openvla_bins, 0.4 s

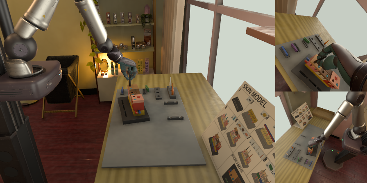R -46 -77 1190, 8 88 46, 90 -27 36, 2, tips 15 38 124, 24 54 125, 6 56 125, -10 43 56, -22 42 51. Base. Camera 615, -4 -90 -43

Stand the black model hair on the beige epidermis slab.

128 135 131 128 128 128 0 128 128 128 128 128 128 128 128 128 128 128 128 128 128 128 128 128 128
